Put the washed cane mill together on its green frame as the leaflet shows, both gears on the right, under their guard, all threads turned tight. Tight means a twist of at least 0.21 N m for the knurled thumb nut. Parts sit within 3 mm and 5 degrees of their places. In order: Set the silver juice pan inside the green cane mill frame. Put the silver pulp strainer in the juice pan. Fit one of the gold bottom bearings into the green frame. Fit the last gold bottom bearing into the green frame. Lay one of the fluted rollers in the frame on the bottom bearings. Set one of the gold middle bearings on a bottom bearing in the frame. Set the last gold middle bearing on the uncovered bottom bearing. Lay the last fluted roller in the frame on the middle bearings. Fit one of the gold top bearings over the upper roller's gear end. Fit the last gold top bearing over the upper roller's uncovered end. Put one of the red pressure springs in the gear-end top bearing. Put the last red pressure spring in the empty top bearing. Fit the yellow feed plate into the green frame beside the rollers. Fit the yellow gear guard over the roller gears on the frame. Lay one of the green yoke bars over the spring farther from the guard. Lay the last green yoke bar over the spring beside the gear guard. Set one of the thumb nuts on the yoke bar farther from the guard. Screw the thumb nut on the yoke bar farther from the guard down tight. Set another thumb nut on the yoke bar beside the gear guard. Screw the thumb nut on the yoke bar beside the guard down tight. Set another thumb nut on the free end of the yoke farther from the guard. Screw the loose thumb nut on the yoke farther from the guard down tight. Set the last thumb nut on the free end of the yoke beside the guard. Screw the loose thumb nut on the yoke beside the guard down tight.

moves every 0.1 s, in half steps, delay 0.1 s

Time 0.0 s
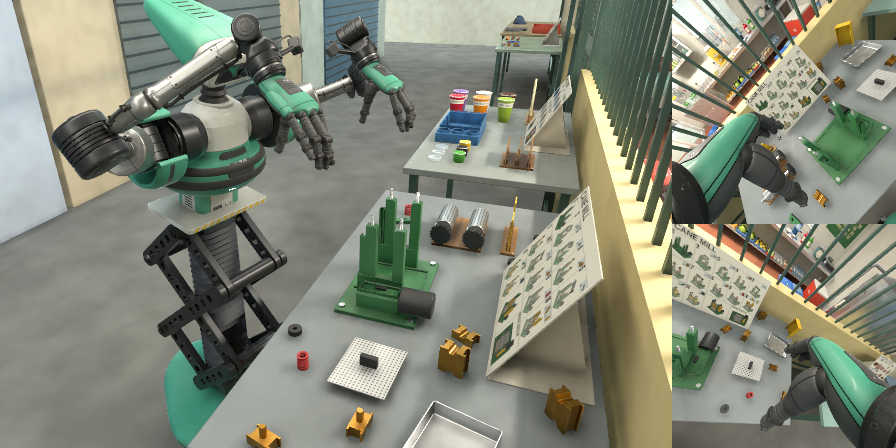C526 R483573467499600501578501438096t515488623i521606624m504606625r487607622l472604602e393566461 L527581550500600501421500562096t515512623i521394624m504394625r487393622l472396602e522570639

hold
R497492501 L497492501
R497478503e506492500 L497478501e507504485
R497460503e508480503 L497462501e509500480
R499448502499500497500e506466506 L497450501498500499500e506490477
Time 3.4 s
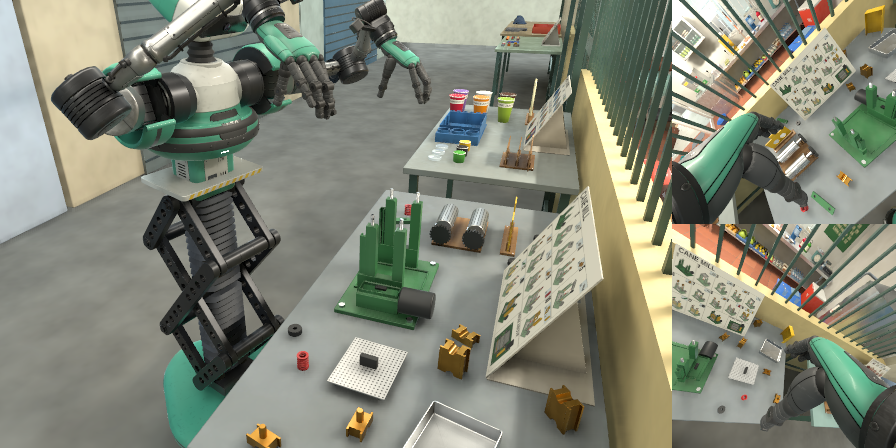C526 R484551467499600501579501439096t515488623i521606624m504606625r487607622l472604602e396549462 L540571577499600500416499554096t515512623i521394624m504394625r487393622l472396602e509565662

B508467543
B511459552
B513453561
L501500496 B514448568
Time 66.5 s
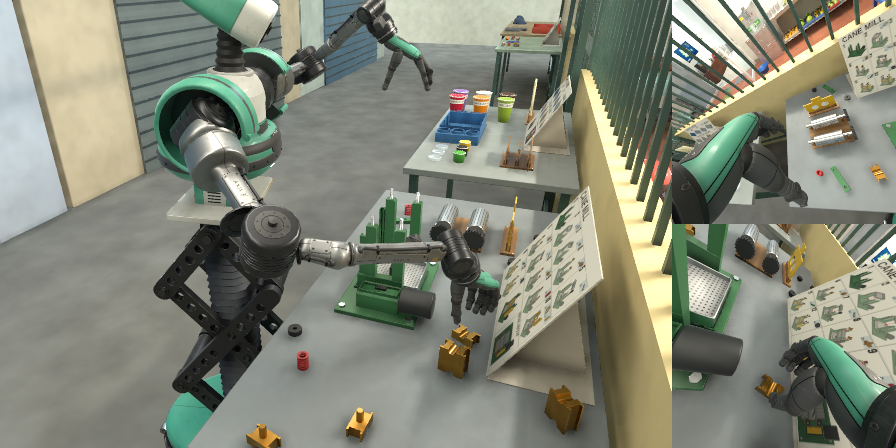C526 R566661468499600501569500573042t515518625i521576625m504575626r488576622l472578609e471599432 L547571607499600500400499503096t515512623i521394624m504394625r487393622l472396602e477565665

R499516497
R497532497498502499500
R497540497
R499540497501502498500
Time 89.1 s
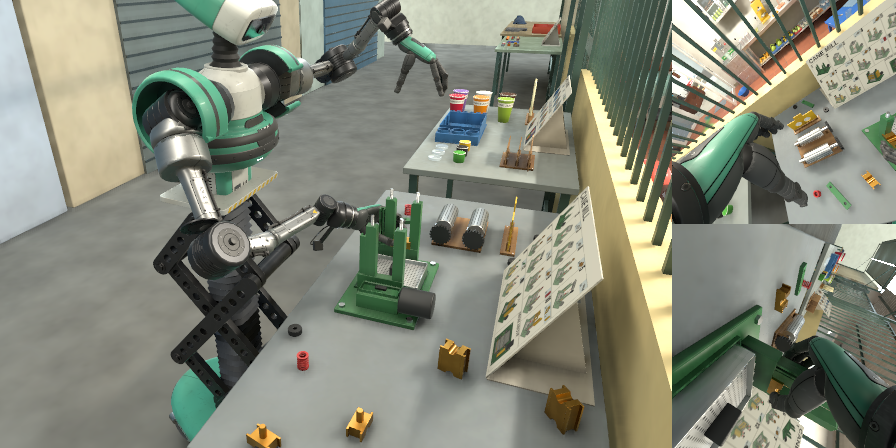C526 R538657540586540469528512595042t515518624i521575625m504574625r488575621l472577609e441621465 L554571594499600501404499529096t515512623i521394624m504394625r487393622l472396602e501565667

R491494503m500501500 L503508491500504500500t500494501i500506501m500506500r500506500l500504502
R473486510 L508520477500510500500t500489501i500511501m500512500r500512500l500509504
R456480517m500501501 L516538459500518500500t500488501i500512501m500512500r500512500
R447476520 L523558444500526500500t500487500i500512500m500512500r500512500l500504502
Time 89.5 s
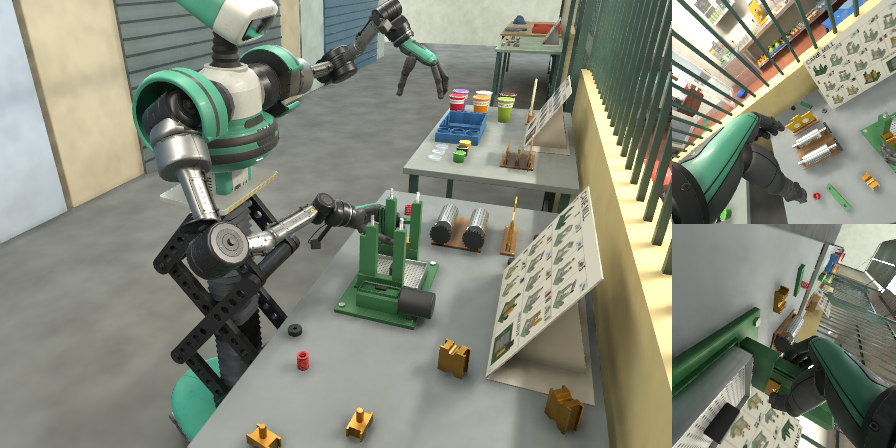C526 R535655541586540469528512595042t515518624i521575625m504575625r488576621l472578609e440621464 L555573592499600501405499532091t515506624i521401625m504400625r488400622l472400604e502566667

R442470521 L526576441500532500500t500488500i500511500m500512500r500512500l501506503
R441466520501502504500 L526588448500538500500t500488500i500511500m500512500r500512500l501510503
R444450509506508515500 L527596458498542499500t500487500i500511500m500512500r500512500l500515502
R450428492513514530500e515484488 L523604468499544497500t500496500i500501500m500501500r500505500l500509501
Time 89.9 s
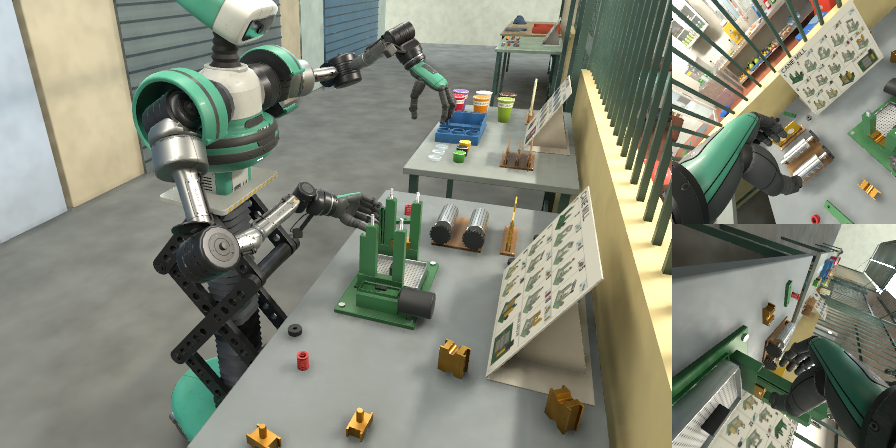C526 R521648546585543469529512595042t515518624i521575625m504576626r488576621l472578609e436623463 L561590579499600501417498556057t515489624i521417626m504417625r488417622l473412609e506572663

R466414470517518537500e528470480 L517608480499544497500t501487498i500506499m500503499r500504500l500507500
R485410449518520540500 L513610487498546499500t500499500i500504500m500504500r500503500l500502500
R505412434517518537500 L506610496498548499500t500498500m500505500l500503500
R516416427516516533500 L499612504500548500500t500497500i500503500m500501500
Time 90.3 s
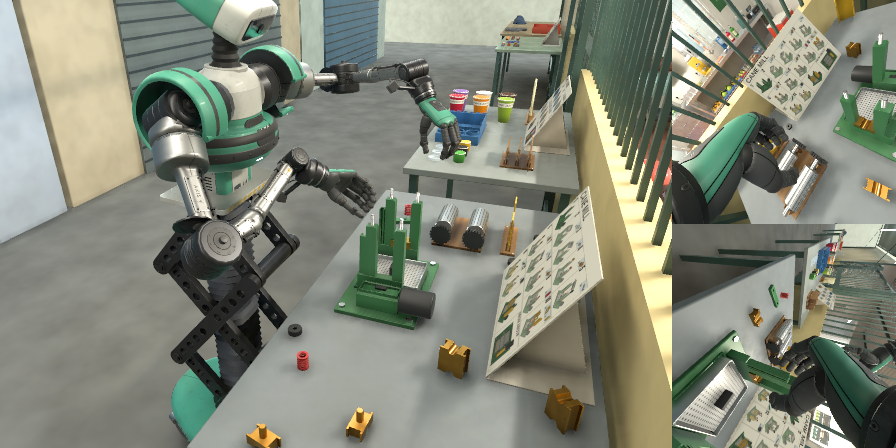C526 R515633540569563466537510592042t515518624i521575625m504576626r488576621l472578609e440617459 L564610575499600501437499578042t516479624i521423625m504422625r488423622l473421609e506577663

R526420422517514531500 L488610511501548498500t501484497i500508498m500503499
R531424420516514527500 L479606512498550499500t499501500i501500500m500501500e493518502
R534426418517514525500 L465602516498550499500t499506501i500498501
R536428417516514522500 L453596516500550500500
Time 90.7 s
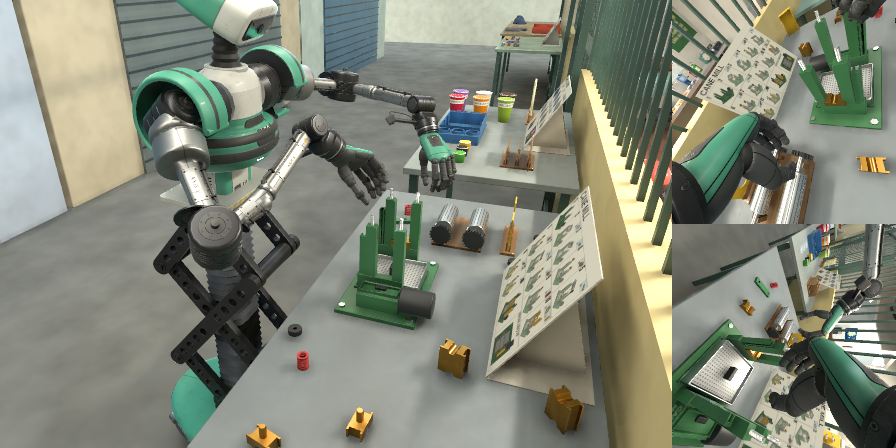C526 R520616522548582469545507589042t515518624i521575625m504576626r488576621l472578609e444605451 L562636576499600501474499596034t515475623i521428625m504425625r488424622l472422609e504583663

R535430415516512522500 L436588515500548500500
R535434415516512520500 L422574512500544500500
R533436414515512520500 L413558509500540500500
R529436413515510520500 L408540503500534500500
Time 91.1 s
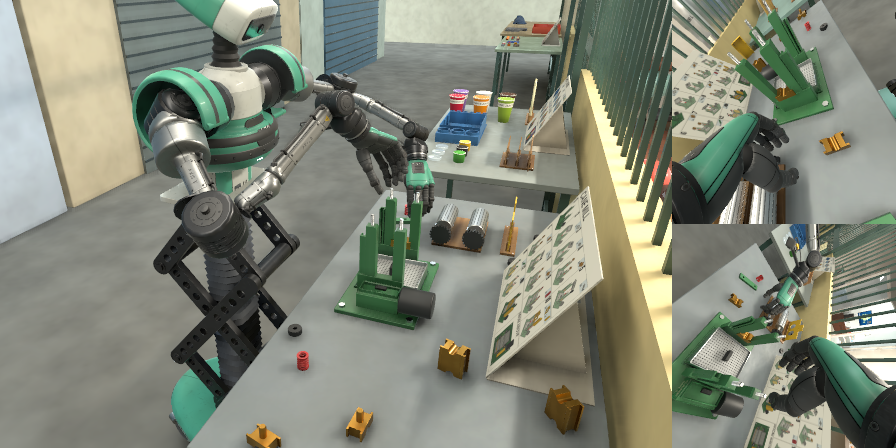C526 R527602504531592476552504585042t515518624i521575625m504576626r488576621l472578609e447596448 L547654579500600501508499600042t515482624i521425626m504425625r488424622l472422609e500586665

R525436413515510518500 L420526499500526500500
R521438412515512518500 L442514497500516500500
R515438410515512518500 L466506499499508502500
R507436410517512518500 L485502499499504502500
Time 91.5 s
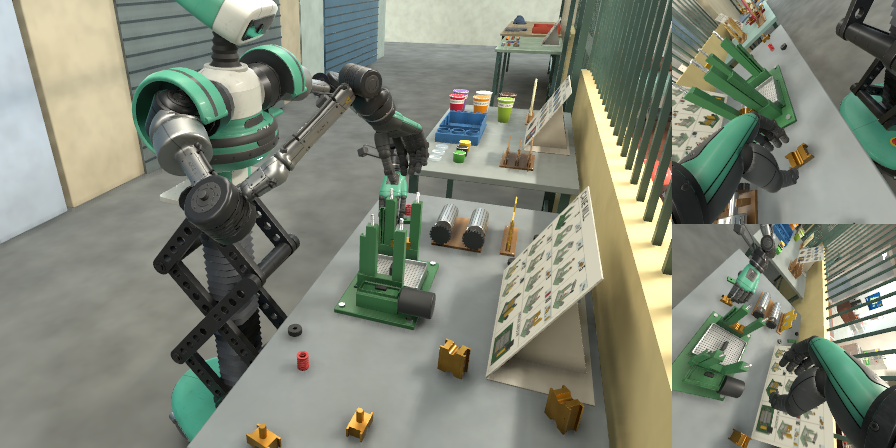C526 R531588485516598486558502582042t515518624i521575625m504576626r488576621l472578609e451588446 L532659579501600501524499597042t515482624i521425626m504425625r488424622l472422609e498585667

R496438412517512518500
R482444420516510516500
R477454437513508513500
R479468457509506509500e486466485
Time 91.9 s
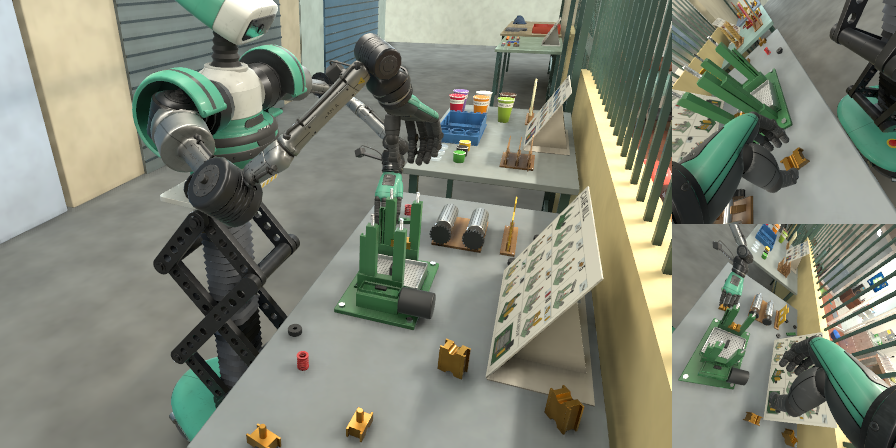C526 R530577469505600496563500578042t515518624i521575625m504576626r488576621l472578609e452582445 L531659579500600501525500597042t515482624i521425626m504425625r488424622l472422609e498585667

R485482476504504506500e484474486
R493492489501502503500
hold
R500500500
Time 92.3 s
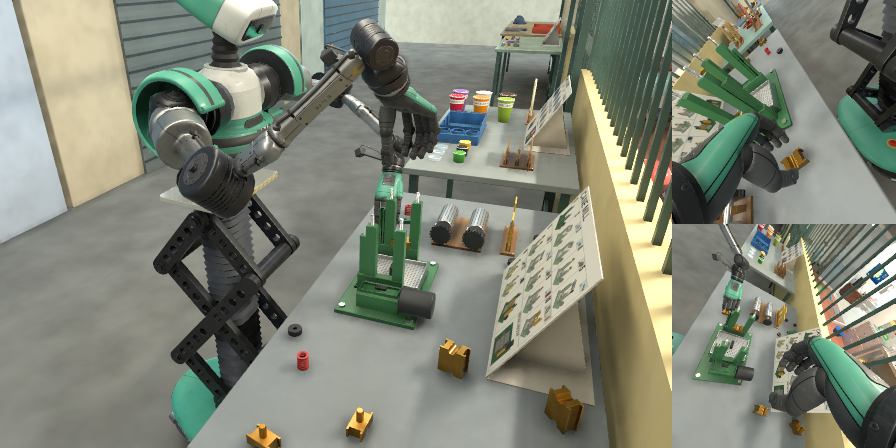C526 R526572463500600501566499575042t515518624i521575625m504576626r488576621l472578609e450577443 L531659579500600501525500597042t515482624i521425626m504425625r488424622l472422609e498585667

hold
hold
L498502499
L499516496
L500532494501500498500
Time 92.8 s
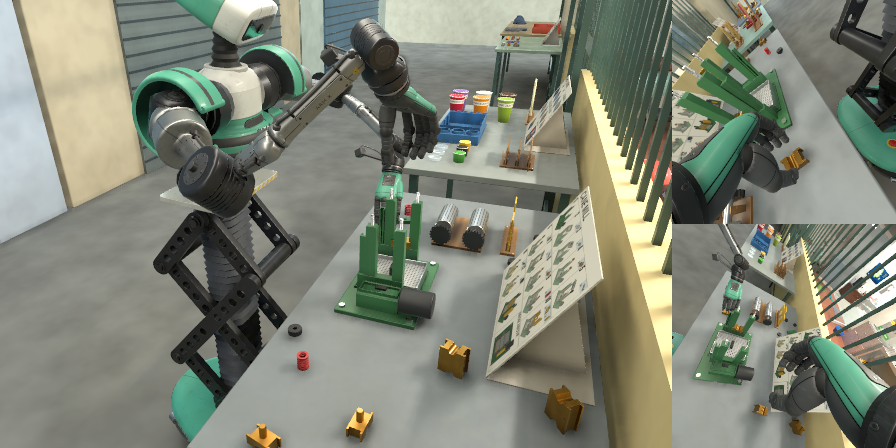C526 R526573463500600501566499575042t515518624i521575625m504576626r488576621l472578609e450577443 L531661578500600501525499597042t515482624i521425626m504425625r488424622l472422609e498586667

L501540492
L502540494
L501536498
L500530500
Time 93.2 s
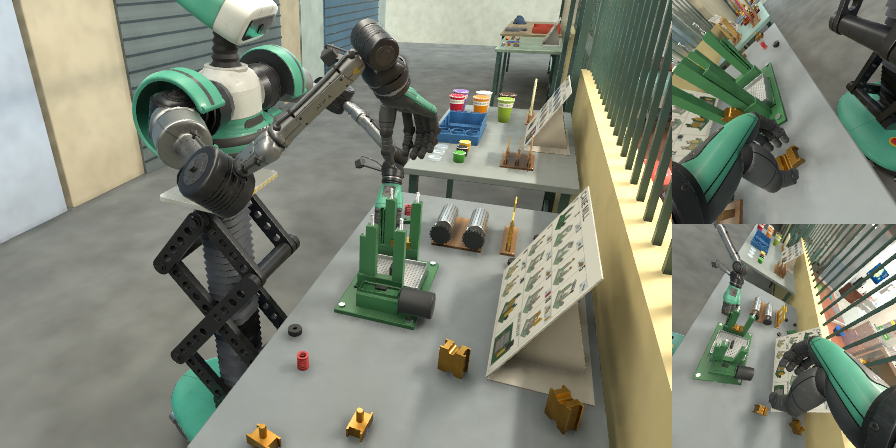C526 R527573463500600501566500576042t515518624i521575625m504576626r488576621l472578609e450577443 L532669577500600501525499597042t515482624i521425626m504425625r488424622l472422609e499590664

L500518500
hold
hold
Lt500497500i500505499m500502500r500503500l500502500
Lt500491500i500507499m500508500r500509500l500508500
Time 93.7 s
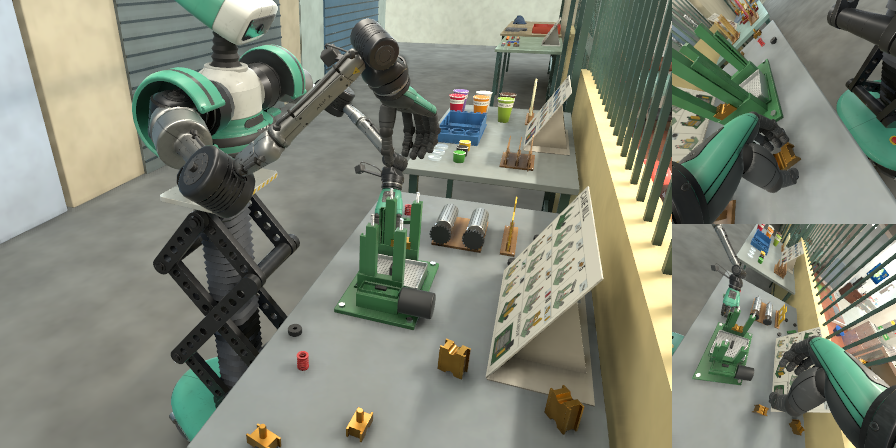C526 R526573463500600501566500576042t515518624i521575625m504576626r488576621l472578609e450577443 L532671577501600501525499597042t515482624i521425626m504425625r488424622l472422609e499591664

Lt500488500i500506500m500511500r500511500l500512500
Lt500495500i500504500m500505500r500505500
Lt500496500i500499500m500505500r500504500
Lt501490497i500505499m500502499r500503500l500502500
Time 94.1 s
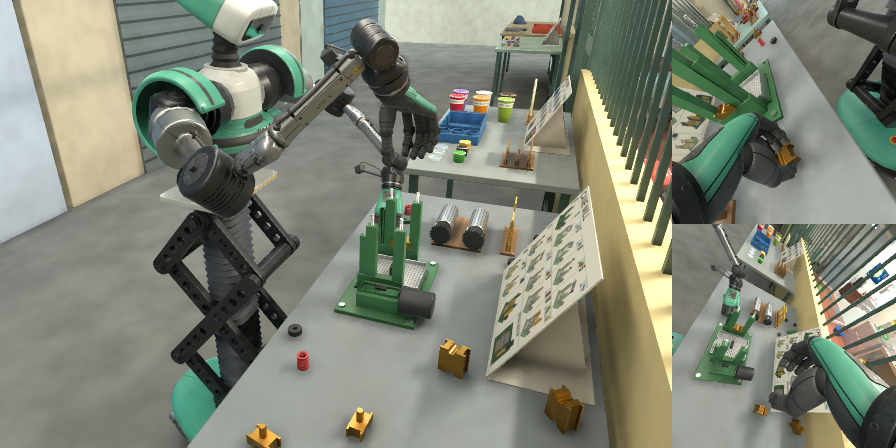C526 R526573463500600501566500576042t515518624i521575625m504576626r488576621l472578609e450577443 L532671577501600501525499597027t515474625i521431626m504433626r488433622l472433609e499591664

Lt502478493i500511497m500505498
Lt503471489i499516496m500507497r500505498
Lt502474490i499515496m500508497
Lt502474490i499516495m500509497l500502500
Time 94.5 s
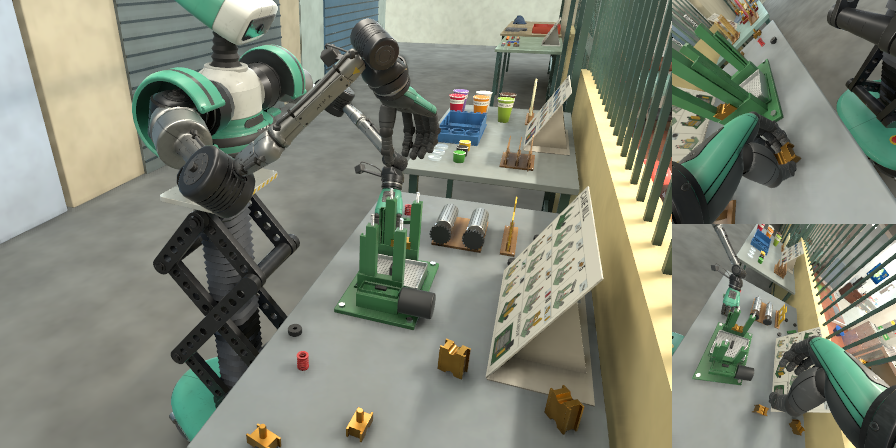C526 R526573463500600501566500576042t515518624i521575625m504576626r488576621l472578609e450577443 L532671577501600501525499597024t516471624i521432625m504433625r487435622l472434609e499591664

Lt501475491
Lt501476491
Lt500477492i500514496m501507498r501503499
L500496500t500479493i500513497
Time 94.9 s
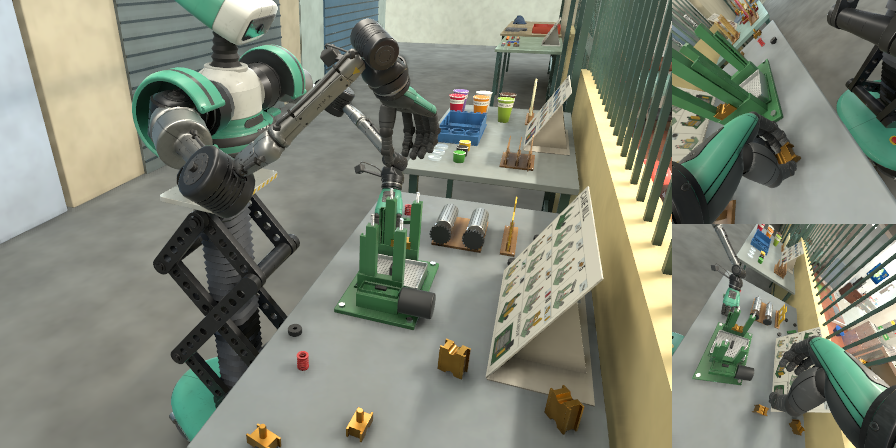C526 R526573463500600501566500576042t515518624i521575625m504576626r488576621l472578609e450577443 L532671577501600501525499597023t516471624i520432625m503434625r487436621l472436609e499591664

L500480500m501506498
L501460496t499480494r500502499
L506436487498500499500t499481494i500512497e507476504
L510416476497502501500t499482494e513476500
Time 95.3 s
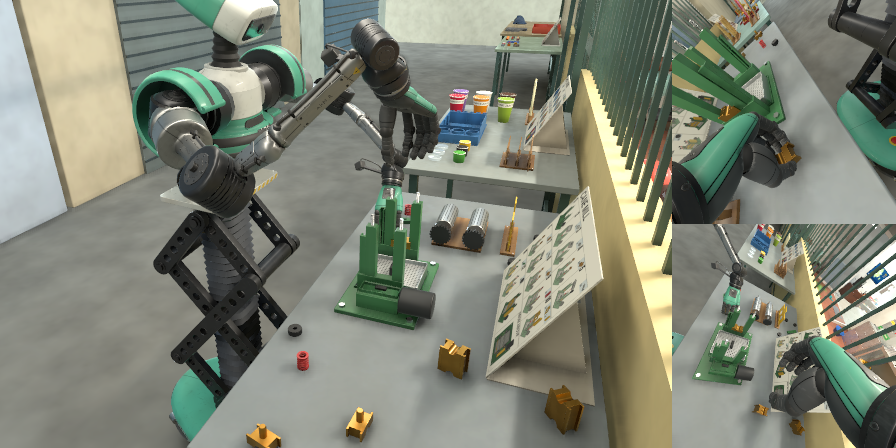C526 R527573463500600501566500576042t515518624i521575625m504576626r488576621l472578609e450577443 L532666577501600501525499597024t515471624i520432625m504434625r488435621l472436609e500588665

L513402468497504501500i500511497m500504498
L515394463497504501500t504484495i499514496m500501500l500501500
L515392461496504501500t505486496m500499501r500500501
L513392460495504503500
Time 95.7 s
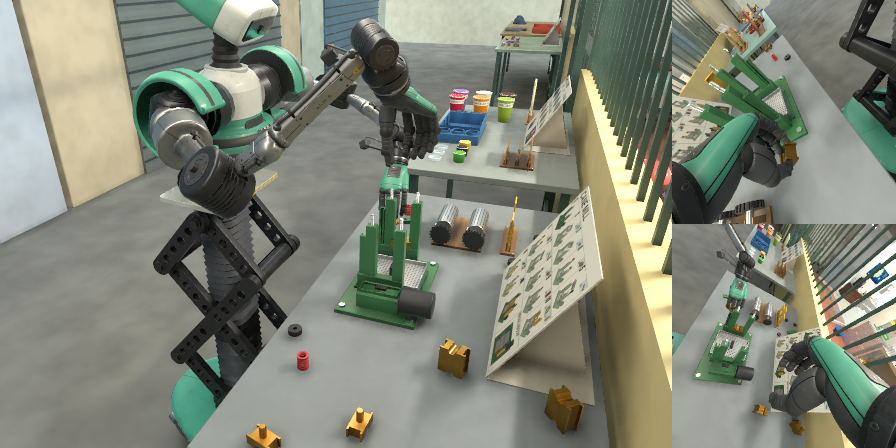C526 R527573463500600501566500575042t515518624i521575625m504576626r488576621l472578609e450577443 L534648571500600499527501596019t511468623i521431626m504439623r488437620l472437609e502586664

L510394457495506503500i499513497
L510396453495506503500t504487496i500512497r500501500
L506400443493508502500t504487497e539492458
L499408432491510501500t504489497i499513497m500501500r500501500
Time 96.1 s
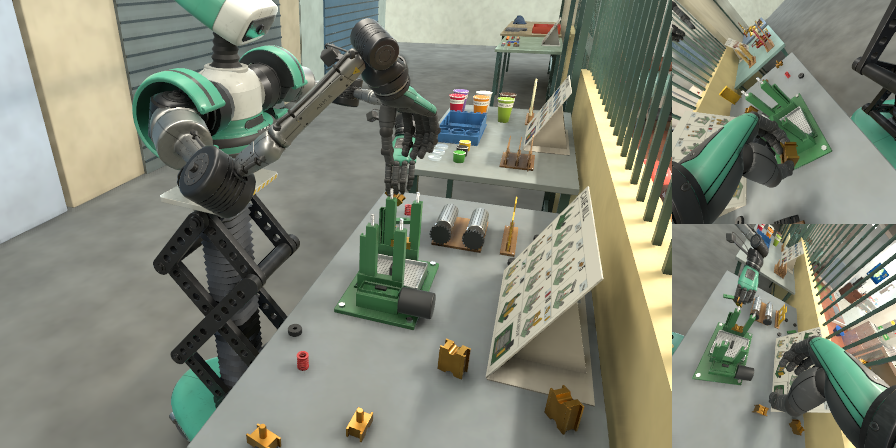C526 R527573463500600501566500576042t515518624i521575625m504576626r488576621l472578609e450577443 L537623560499600495532505595019t513469623i522431626m504438624r488437621l472437609e510584656

L487430418491510503500r500501500
L477454404491510503500i499512497
L472476396491510503500t503490497i499510497r500501500
L468492392491508501500e534510418
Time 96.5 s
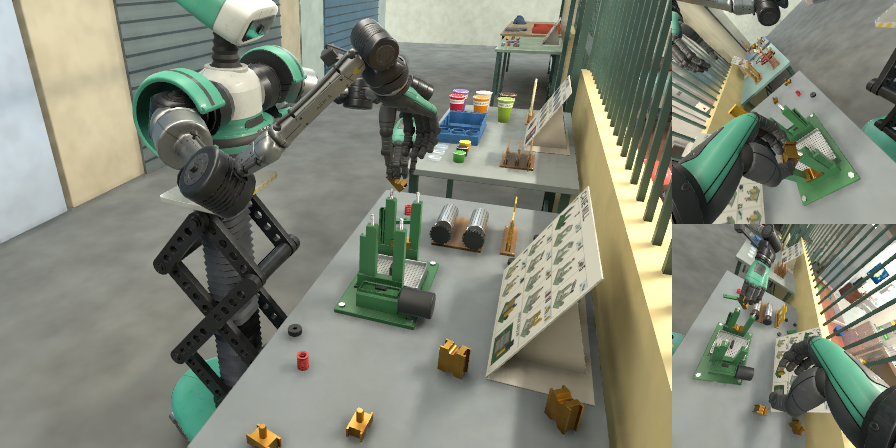C526 R527573463500600501566500576042t515518624i521575625m504576626r488576621l472578609e450577443 L534610542496599488539512591020t514469624i521431626m504439624r488439621l472437609e520586640

L465500391491506501500t503491498m500499500
L466500394493506502500t502490497i500511497r500501500
L468502399493506502500t502489497
L472502408494504500500t502487497m500501500
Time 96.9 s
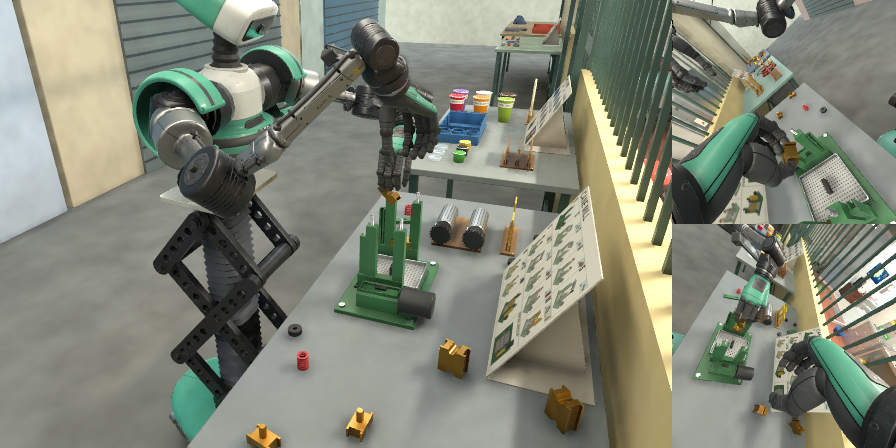C526 R527573463500600501566500576042t515518624i521575625m504576626r488576621l472578609e450577443 L527610518493599484544517588021t515470624i521431625m504438624r488439621l472437609e525588622

L480510434i499511498r500501500
L488514460t502486496i499512497
L495512484498500499500t502487496l500501500
Lt502490497i499511497r500501500
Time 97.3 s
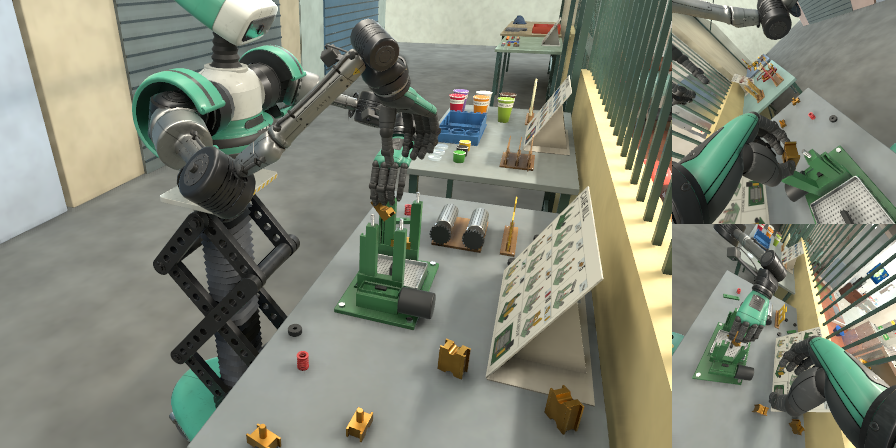C526 R526573463500600501566500576042t515518624i521575625m504576626r488576621l472578609e450577443 L524612506493598482545519587019t514469624i521431626m504439624r488440621l472437609e525590613

L500500500t503491498i499510498m500499500
Lt503492498
Li500509498
hold
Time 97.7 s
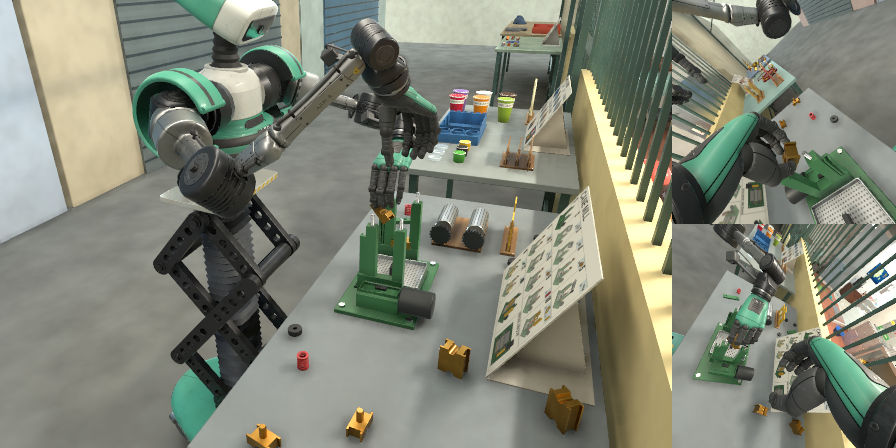C526 R527573463500600501566500576042t515518624i521575625m504576626r488576621l472578609e450577443 L524612505493598482545519587021t515470624i521431626m504439624r488441621l472438609e525590613

Lt501492498
hold
hold
hold
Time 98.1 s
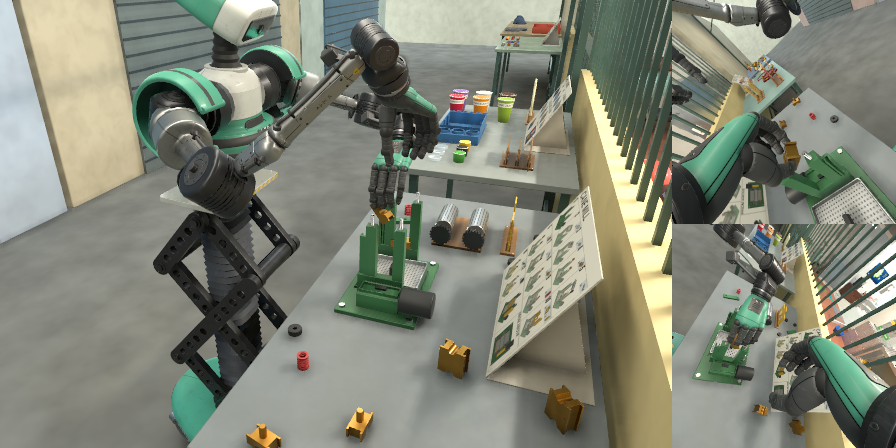C526 R527573463500600501566500576042t515518624i521575625m504576626r488576621l472578609e450577443 L524612505493598482545519587021t515471624i521432626m504438624r488441621l472438609e525590613

Lt502486496i499512497m500501500
Lt502479493i499516495m500503499r500501500
Lt503478493
L500494500i499517495m500503499r500502499
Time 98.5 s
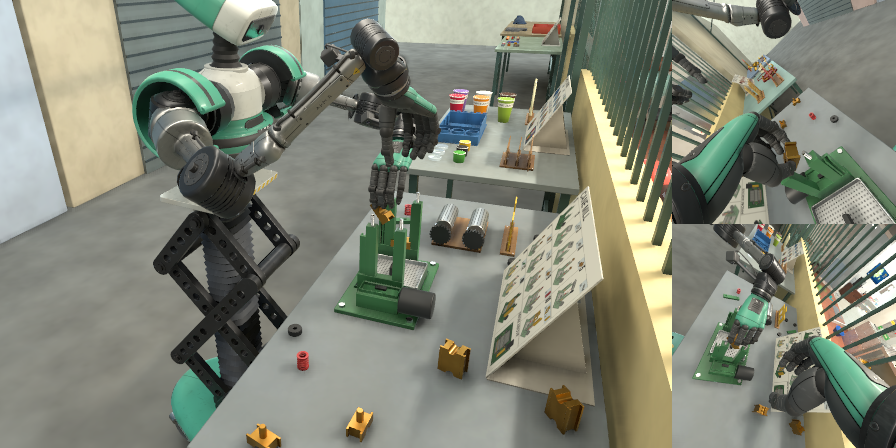C526 R527573463500600501566500576042t515518624i521575625m504576626r488576621l472578609e450577443 L524612505493598482545519587019t514469624i521431626m504440624r488442621l472438609e525590613

L500490500
L498484499i499518495
L498482499
L497478501e504486499
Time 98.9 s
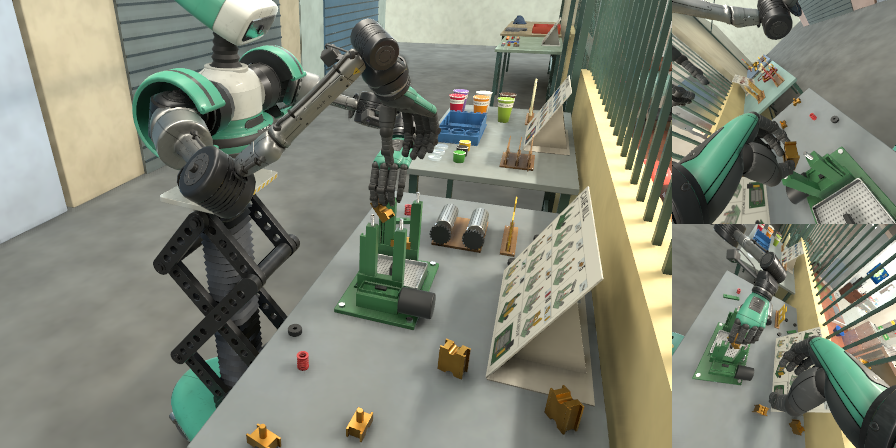C526 R527573463500600501566500576042t515518624i521575625m504576626r488576621l472578609e450577443 L524610505493598482545519587017t514468624i522431626m504442623r488443620l472438609e525589612

L499478502e504484499
L500480500
L500484500
L500490500
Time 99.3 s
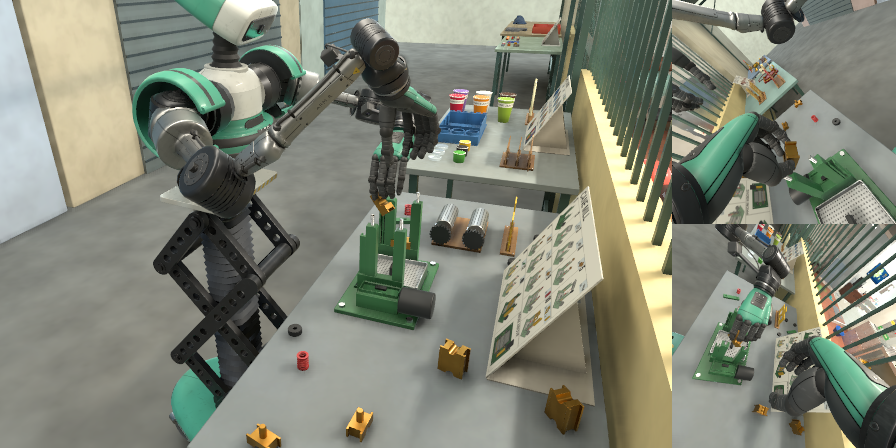C526 R527573463500600501566500576042t515518624i521575625m504576626r488576621l472578609e450577443 L524607505493598482545519587017t514468624i522431626m504442623r488443620l472438609e526587612

L500492500
hold
hold
L499498502t505481493i498519494
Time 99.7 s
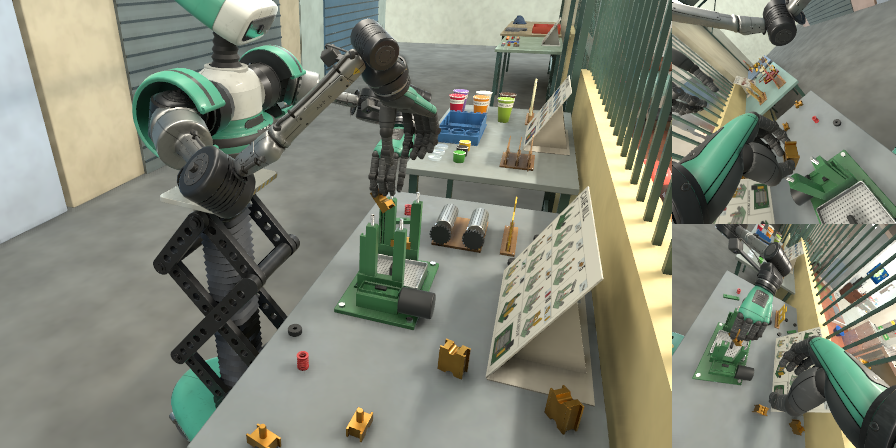C526 R527573463500600501566500576042t515518624i521575625m504576626r488576621l472578609e450577443 L524605505493598482545519587017t514468624i522431626m504442623r488443620l472438609e526586612

hold
hold
hold
L504498520499498497500
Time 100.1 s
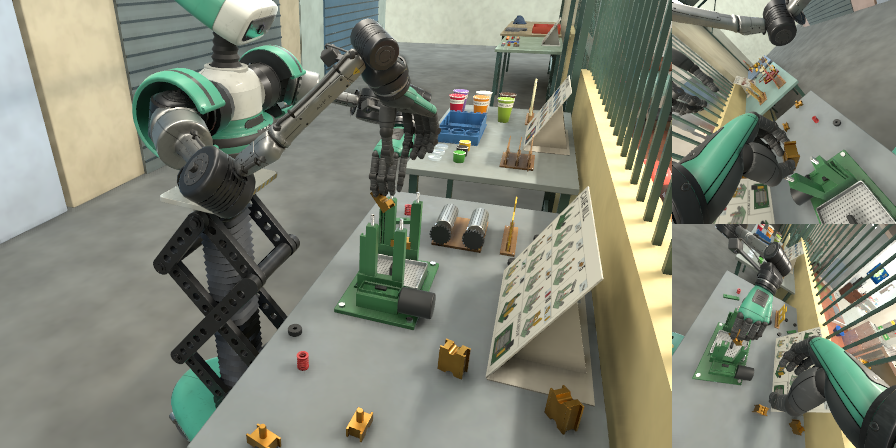C526 R527573463500600501566500576042t515518624i521575625m504576626r488576621l472578609e450577443 L524605505493598482545519587017t515469624i521431626m504442623r488443620l472438609e526586612

L509496541497496495500
L518494565494494492500
L522494579495494490500
L526494587495492490500
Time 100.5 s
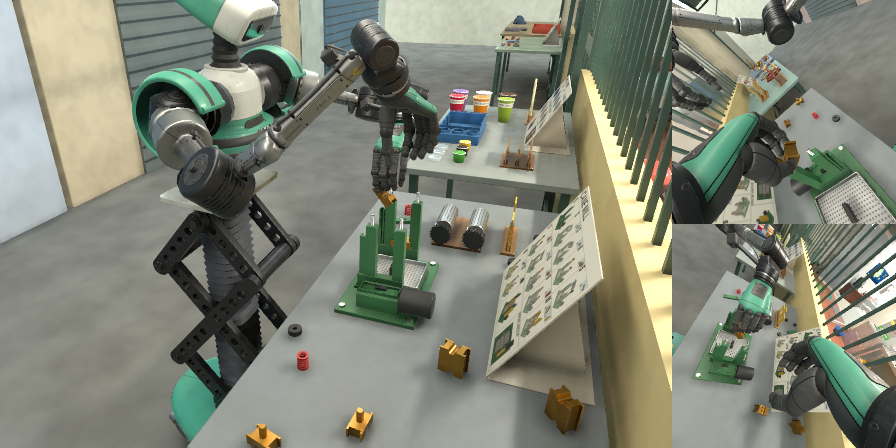C526 R527573463500600501566499576042t515518624i521575625m504576626r488576621l472578609e450577443 L527605515499598479543519588017t515469624i521431626m504442623r488443620l472438609e524587625

L528492585494490487500e475488595
L532494582494490485500
L534496581494490485500
L539502580493488483500
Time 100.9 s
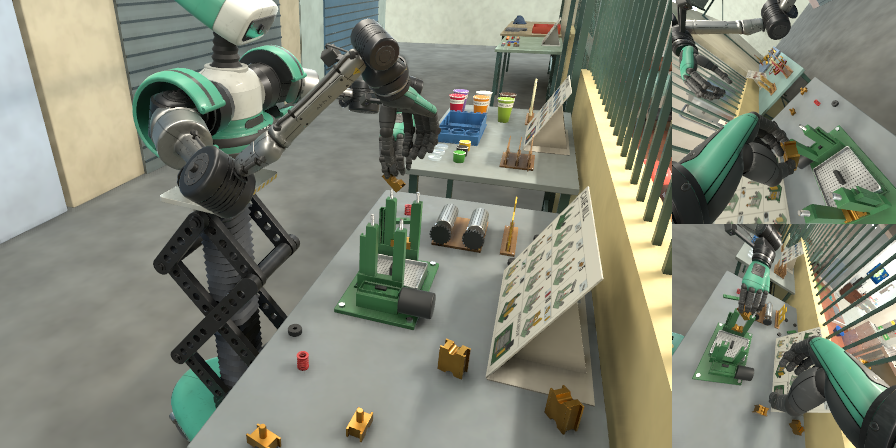C526 R527573463500600501566499575042t515518624i521575625m504576626r488576621l472578609e450577443 L533604533510596475538519590017t515469624i521431626m504442623r488443620l472438609e518585645

L542508577492486480500
L539524572493484477500
L537540565492482474500
L530558554492482474500t503481494
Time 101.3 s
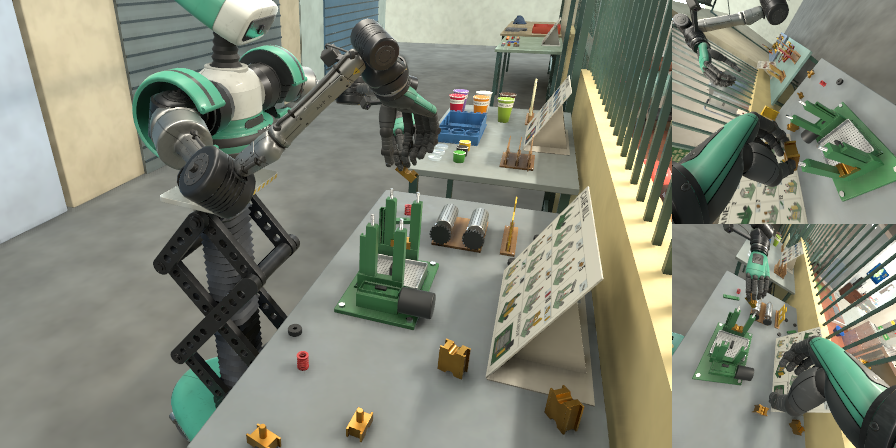C526 R527573463500600501566499576042t515518624i521575625m504576626r488576621l472578609e450577443 L541606547525592472532519593017t516469624i521431626m504442623r488443620l472438609e509583658

L521570543494482475500
L511580535496484475500
L504584531497486478500
L497586527496486480500
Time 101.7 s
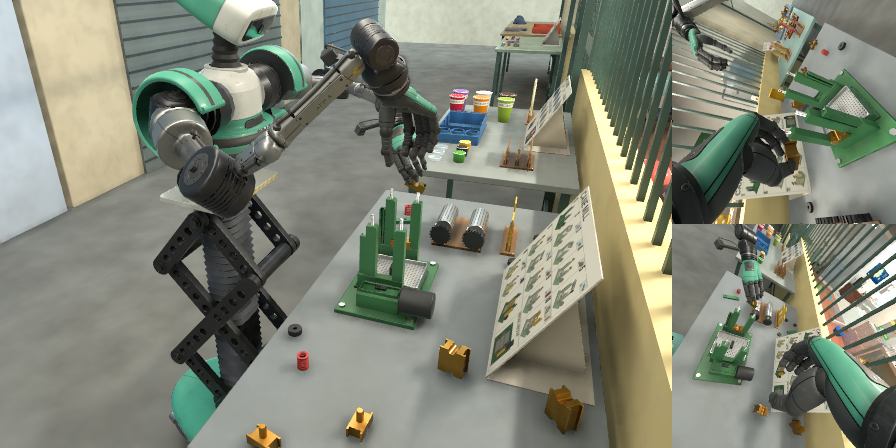C526 R526573463500600501566499575042t515518624i521575625m504576626r488576621l472578609e450577443 L547623558548583472523519596017t516469624i521431626m504442623r488443620l472438609e496579670

L494584523497488482500
L489580520497490484500
L489576520499492485500
L487576519499492485500
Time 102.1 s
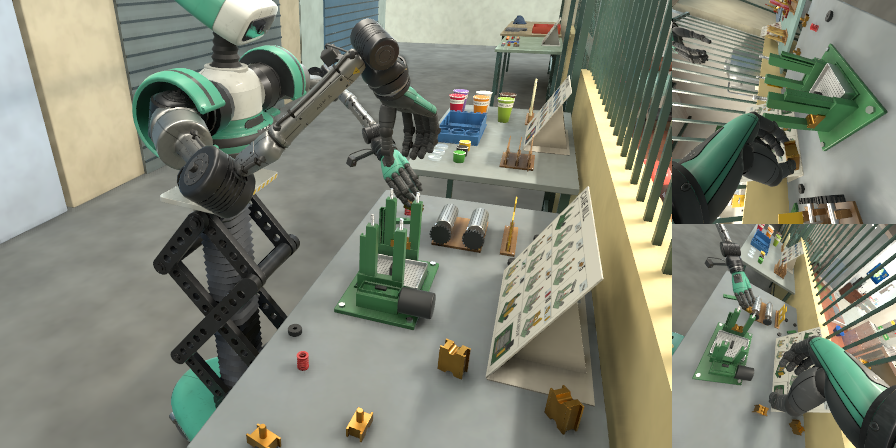C526 R527573463500600501566499576042t515518624i521575625m504576626r488576621l472578609e450577443 L546640563560576475517519597017t516469624i521431626m504442623r488443620l472438609e492583672

L487578521499490485500
L485580520499490485500
L486582523501490485500t502481494
L487574521500492487500
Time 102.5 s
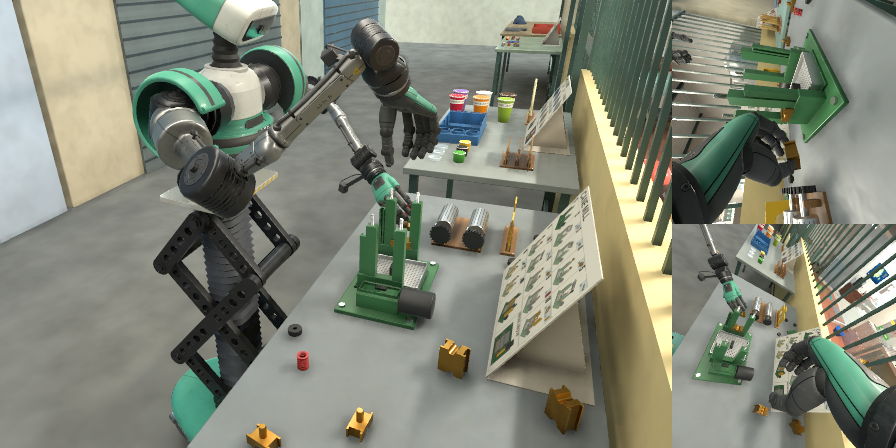C526 R527573463500600501566499575042t515518624i521575625m504576626r488576621l472578609e450577443 L545657567569569478512518598017t516469624i521431626m504442623r488443620l472438609e482597672

L488558517501494490500
L492536510501496492500
L496516505
L497504501
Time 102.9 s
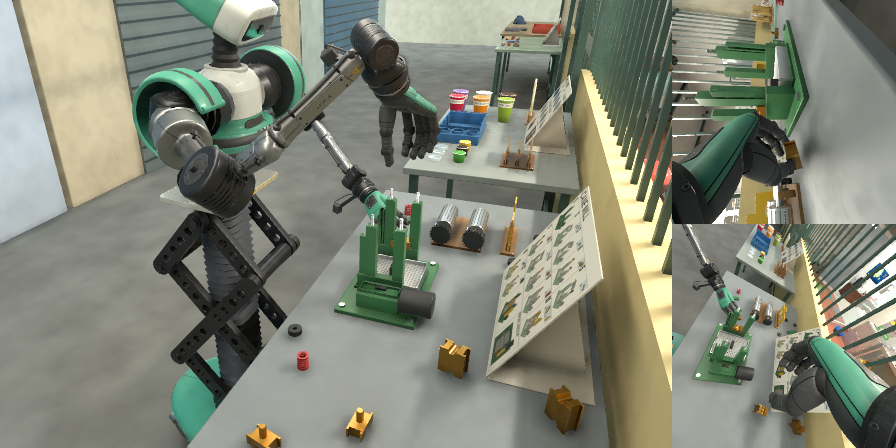C526 R526573463500600501566499576042t515518624i521575625m504576626r488576621l472578609e450577443 L543667570575564481510518598017t515469624i521431626m504442623r488443620l472438609e473607670

hold
hold
L500500500500498500500
hold
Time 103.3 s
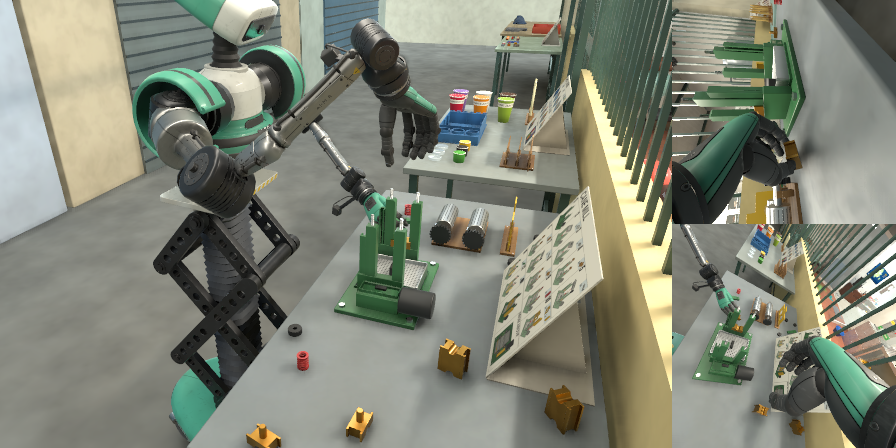C526 R527573463500600501566500576042t515518624i521575625m504576626r488576621l472578609e450577443 L543668570575564481510517598017t515469624i521431626m504442623r488443620l472438609e473607670

hold
hold
L498500499501500496500
L496506499502502488500
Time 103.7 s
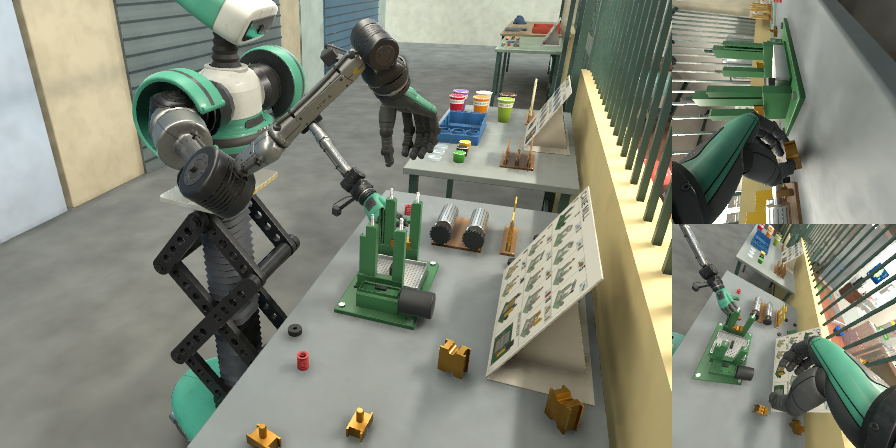C526 R527573463500600501566500576042t515518624i521575625m504576626r488576621l472578609e450577443 L543668570575564482509517598017t515469624i521431626m504442623r488443620l472438609e472608670

L494510500502502482500t501481494
L496512501502500482500
L496512501503498486500
L498512499
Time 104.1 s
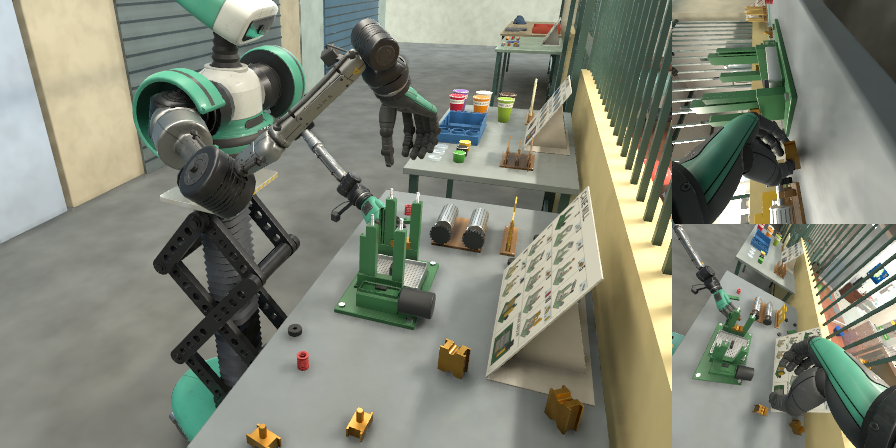C526 R526573463500600501566500576042t515518624i521575625m504576626r488576621l472578609e450577443 L543669570581556482511515598017t514469624i521431626m504442623r488443620l472438609e464613667

L500510500
hold
hold
L500498500t505481494
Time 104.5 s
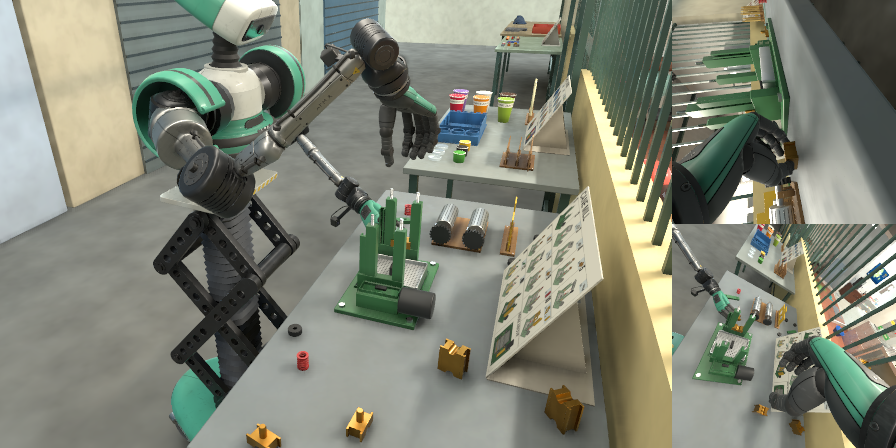C526 R526573463500600501566500576042t515518624i521575625m504576626r488576621l472578609e450577443 L543671570583553483511514598017t513469624i520431626m504442623r488443620l472438609e461616665

hold
hold
hold
hold
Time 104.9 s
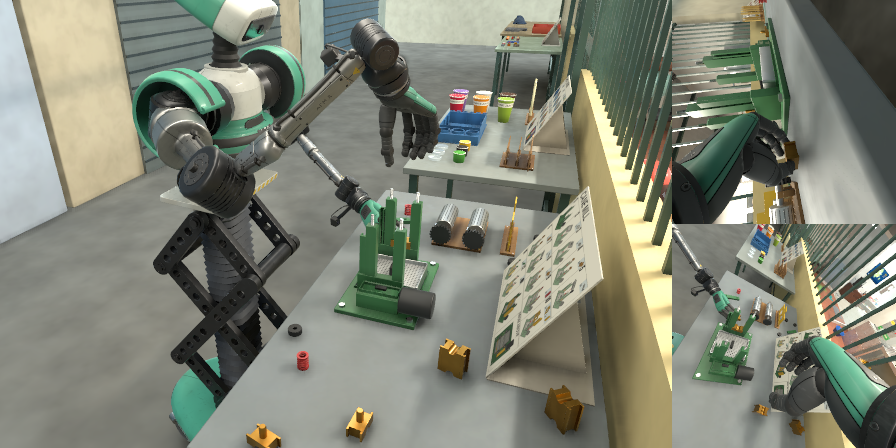C526 R526573463500600501566500576042t515518624i521575625m504576626r488576621l472578609e450577443 L543671570583553483511514598017t514469624i520431626m504442623r488443620l472438609e461616666

hold
L500500500501500498500t502489497i500511497
Lt500499500i500501500
Lt500501500i500499500m500499500r500499500l500499500
